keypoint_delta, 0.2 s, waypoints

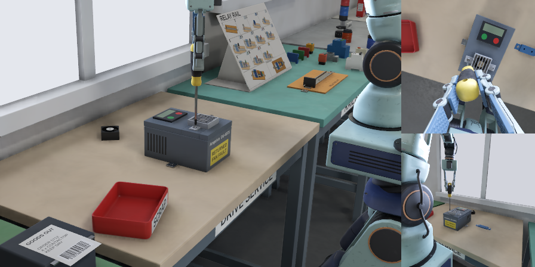R 2 315 1289, 1 100 0, -7 0 100, 30. Base. Camera 593, 1 36 93, 100 -3 0

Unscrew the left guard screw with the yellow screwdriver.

R499500498478500513522500488 B500500500
